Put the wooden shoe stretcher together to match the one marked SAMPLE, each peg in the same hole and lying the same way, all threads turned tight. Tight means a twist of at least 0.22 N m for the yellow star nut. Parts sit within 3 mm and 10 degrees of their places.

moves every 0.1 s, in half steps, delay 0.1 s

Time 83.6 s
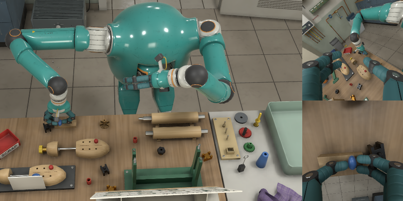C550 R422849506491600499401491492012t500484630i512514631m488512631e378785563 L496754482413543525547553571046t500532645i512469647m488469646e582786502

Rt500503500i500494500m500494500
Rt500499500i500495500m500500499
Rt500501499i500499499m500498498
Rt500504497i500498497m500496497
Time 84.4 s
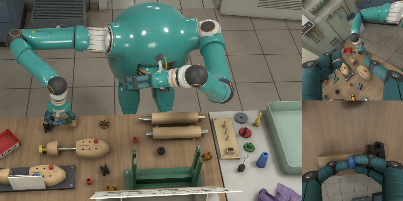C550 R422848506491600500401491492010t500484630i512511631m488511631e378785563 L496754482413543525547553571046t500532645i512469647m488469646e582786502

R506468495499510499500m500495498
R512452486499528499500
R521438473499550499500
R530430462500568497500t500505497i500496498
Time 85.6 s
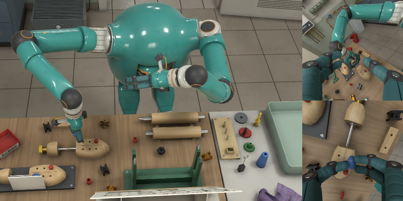C550 R448831475498600509475491596010t500484630i512511631m488511632e401756525 L496754482413543525547553571046t500532645i512469647m488469646e582786502

R520552474499542501500
R506526489499518501500
hold
R499500501
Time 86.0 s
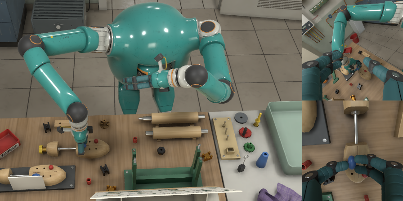C550 R450837471499600509494491599010t500484630i512511631m488511632e405755520 L496754482413543525547553571046t500532645i512469647m488469646e582786502

hold
R499504501
R499512499500496497500
R499516499500494497500
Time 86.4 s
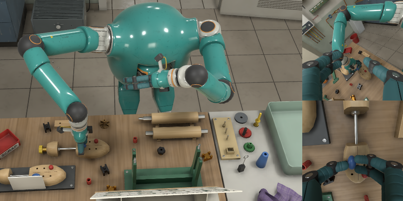C550 R450839471500600509493491599010t500484630i512511631m488511632e405755521 L496754482413543525547553571046t500532645i512469647m488469646e582786502

R500514500
R500510500
hold
hold
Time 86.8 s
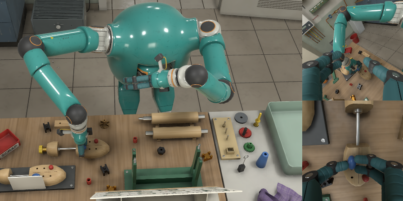C550 R450841471500600509491492599010t500484630i512511631m488511632e405756520 L496754482413543525547553571046t500532645i512469647m488469646e582786502

hold
R500504500
R500510500
R500512500
R500510500
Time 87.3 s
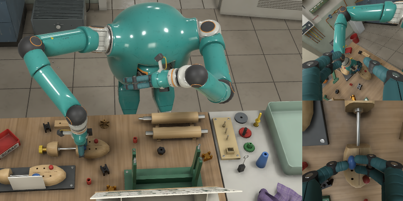C550 R450842471500600509491492599010t500484630i512511631m488511632e406756520 L496754482413543525547553571046t500532645i512469647m488469646e582786502

R500506500
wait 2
Rt500503499i500498499m500497499
Rt500500501i500499500m500499500
Rt500498500i500502500m500502500
Rt500497500i500503500m500503500
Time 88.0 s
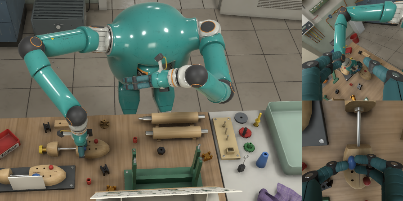C550 R450843471500600508491492599010t500484630i512511631m488511632e406756519 L496754482413543525547553571046t500532645i512469647m488469646e582786502

Rt500496500i500505500m500505500
Rt500493500i500508500m500509500
R500498500t500497500
Rm500505499
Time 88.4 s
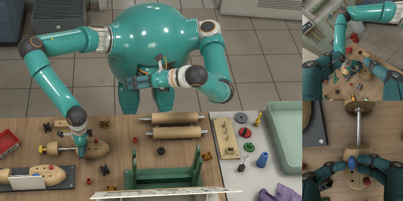C550 R450843471500600509491491599024t500478630i512519631m488519632e406756519 L496754482413543525547553571046t500532645i512469647m488469646e582786502

hold
hold
R501490501
R500470503499500501500
R501444516486500502500
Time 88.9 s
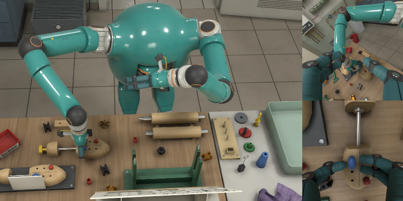C550 R450841471500600508491492599025t500478630i512520631m488521631e405755520 L496754482413543525547553571046t500532645i512469647m488469646e582786502

R503422536467500503500
R504420545457502504500
R501436540463502504500
R502460526477500502500
